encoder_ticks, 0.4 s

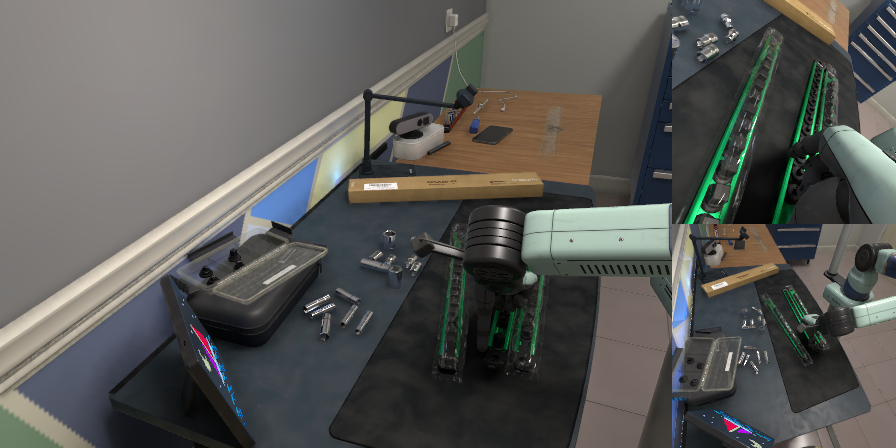R joints 16 75 -76 100 38 75 96, 119 -420 22, -2 1 -100, -95 30 2, 67, tips 15 -8 124, 15 105 124, 6 43 74, -10 40 66, -22 39 60. Camera 813 -528 561, -87 -16 -47, -15 99 -5
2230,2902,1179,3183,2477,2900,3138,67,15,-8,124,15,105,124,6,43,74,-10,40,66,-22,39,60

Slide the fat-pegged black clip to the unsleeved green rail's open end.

2226,2880,1165,3187,2469,2909,3129,34,15,17,126,16,80,128,7,43,71,-10,40,63,-21,39,57
